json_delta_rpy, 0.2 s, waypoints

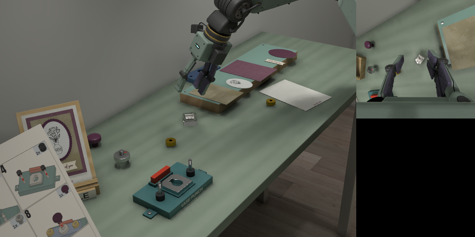R 676 144 107, 39 20 -90, -20 -93 -30, 57. Base. Camera -106 1023 660, 60 -64 -48, -74 -67 -4

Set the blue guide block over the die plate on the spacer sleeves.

{"arm": {"position": {"x": 5.1, "y": -17.5, "z": -3.0}, "rotation": {"roll": 2.3, "pitch": 1.5, "yaw": -9.0}}, "base": {"forward": -0.2, "left": 0.1, "turn_left": 0.0}}
